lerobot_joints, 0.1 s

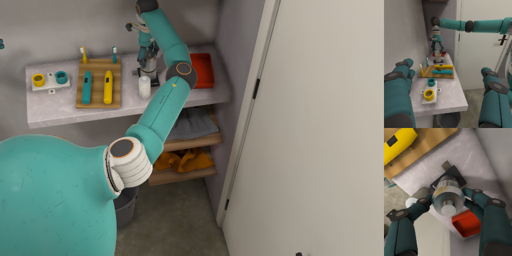R joints 94 51 -62 58 -95 96 -129, 624 -266 103, 0 0 -100, 91 -41 0, 51, tips 0 -34 145, 12 33 146, -12 34 147. L joints 40 39 16 94 -62 88 -147, 481 208 215, 10 -99 -7, -99 -9 -6, 126, tips 0 75 145, 12 -74 147, -12 -74 147. Torso joints 454. Base. Camera -618 -320 1357, 60 -6 -80, -2 -100 6
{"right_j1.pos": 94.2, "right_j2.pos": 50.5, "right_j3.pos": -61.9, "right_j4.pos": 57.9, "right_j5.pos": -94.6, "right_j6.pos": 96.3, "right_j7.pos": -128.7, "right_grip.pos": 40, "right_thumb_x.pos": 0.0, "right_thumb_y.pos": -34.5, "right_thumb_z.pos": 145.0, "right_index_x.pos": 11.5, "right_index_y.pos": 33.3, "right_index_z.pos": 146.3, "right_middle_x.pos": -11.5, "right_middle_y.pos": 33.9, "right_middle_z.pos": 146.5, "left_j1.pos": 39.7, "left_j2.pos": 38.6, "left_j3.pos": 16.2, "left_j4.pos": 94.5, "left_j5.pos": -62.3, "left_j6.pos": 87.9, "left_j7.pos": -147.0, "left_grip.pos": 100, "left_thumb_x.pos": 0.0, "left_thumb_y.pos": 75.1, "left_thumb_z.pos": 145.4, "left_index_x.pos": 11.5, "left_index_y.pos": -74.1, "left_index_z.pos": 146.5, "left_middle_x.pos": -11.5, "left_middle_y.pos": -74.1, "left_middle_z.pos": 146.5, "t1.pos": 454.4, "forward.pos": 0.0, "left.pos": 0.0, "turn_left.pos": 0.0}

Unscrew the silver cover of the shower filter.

{"right_j1.pos": 94.2, "right_j2.pos": 50.7, "right_j3.pos": -62.2, "right_j4.pos": 58.0, "right_j5.pos": -94.3, "right_j6.pos": 96.1, "right_j7.pos": -140.8, "right_grip.pos": 43, "right_thumb_x.pos": 0.0, "right_thumb_y.pos": -37.0, "right_thumb_z.pos": 145.0, "right_index_x.pos": 11.5, "right_index_y.pos": 35.9, "right_index_z.pos": 146.3, "right_middle_x.pos": -11.5, "right_middle_y.pos": 36.4, "right_middle_z.pos": 146.5, "left_j1.pos": 39.6, "left_j2.pos": 38.6, "left_j3.pos": 16.2, "left_j4.pos": 94.5, "left_j5.pos": -62.3, "left_j6.pos": 87.8, "left_j7.pos": -147.0, "left_grip.pos": 100, "left_thumb_x.pos": 0.0, "left_thumb_y.pos": 75.2, "left_thumb_z.pos": 145.4, "left_index_x.pos": 11.5, "left_index_y.pos": -74.1, "left_index_z.pos": 146.5, "left_middle_x.pos": -11.5, "left_middle_y.pos": -74.1, "left_middle_z.pos": 146.5, "t1.pos": 454.5, "forward.pos": 0.1, "left.pos": 0.0, "turn_left.pos": 0.0}
